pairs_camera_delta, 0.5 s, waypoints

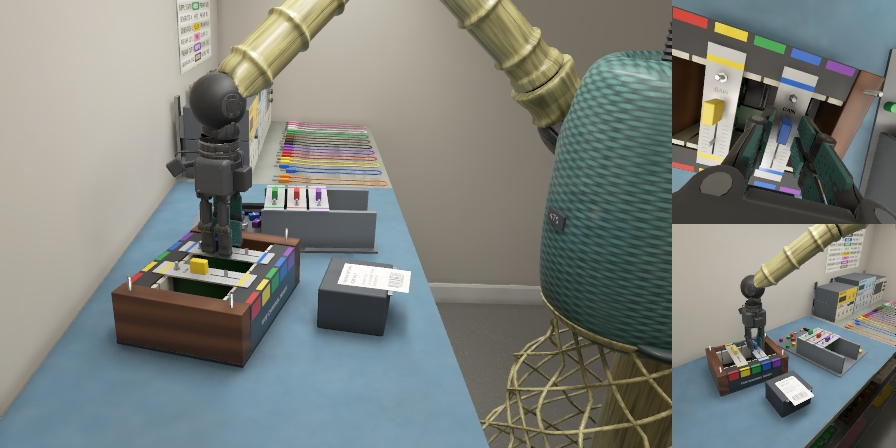R -192 25 958, -5 92 38, 24 -36 90, 30. Base. Camera 511, 4 -92 -38

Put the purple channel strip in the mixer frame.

position x=+10 y=-57 z=-10 rotation rx=+0.2 ry=-4.6 rz=-2.0
